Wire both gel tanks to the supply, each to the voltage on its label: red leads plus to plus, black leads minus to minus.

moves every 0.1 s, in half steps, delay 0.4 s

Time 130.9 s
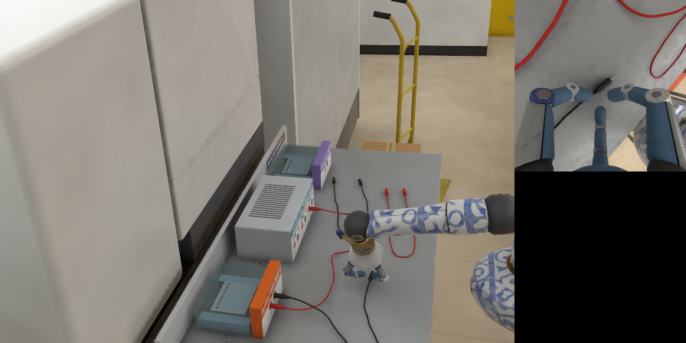C528 R558770601519589542597477506024t500479633i517510633m483510633e623698551

R495438486
R495430486
R495440488
R497456490
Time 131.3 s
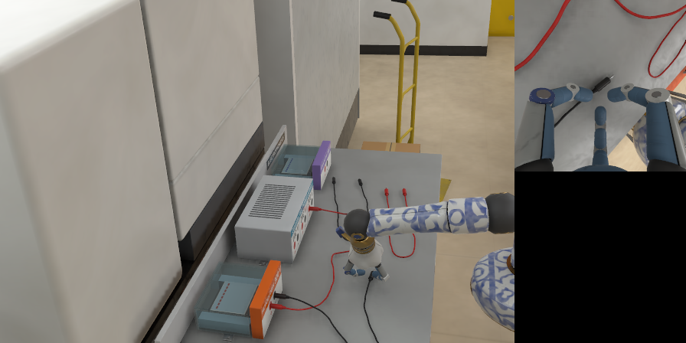C528 R557768601518589543597477506024t500479633i517510633m483510633e623697552

R498476496
hold
hold
R500500500
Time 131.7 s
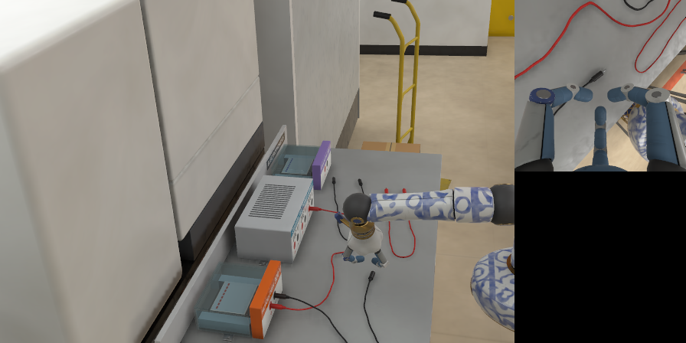C528 R556754598518589543597477506024t500479633i517510633m483510633e625693554

R500502500
R502522504
R503544510
R505562514
R507570514
